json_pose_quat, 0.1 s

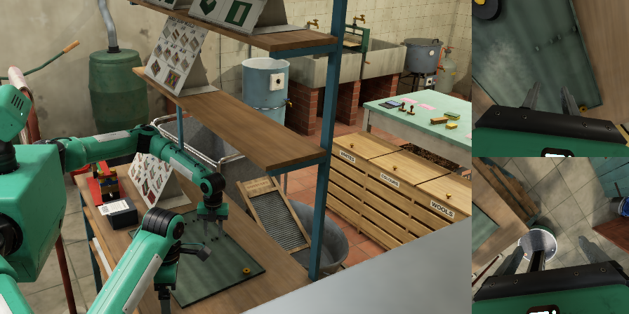R 506 -279 1186, 0 0 -100, 0 -100 0, 110. L 611 281 971, -1 0 -100, 99 -12 -1, 40. Base. Camera 621 -1097 1957, 5 90 -44, 100 -5 0
{"right": {"position": [0.506, -0.279, 1.186], "rotation": [0.001, 1.000, 0.000, -0.001], "gripper": 0.110}, "left": {"position": [0.611, 0.281, 0.971], "rotation": [0.006, -0.747, -0.665, 0.005], "gripper": 0.040}, "base": [0.000, 0.000, 0.000]}

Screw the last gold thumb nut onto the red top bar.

{"right": {"rotation": [0.000, 1.000, 0.000, 0.000]}, "left": {"position": [0.650, 0.244, 0.962], "rotation": [0.003, -0.677, -0.736, 0.002]}}
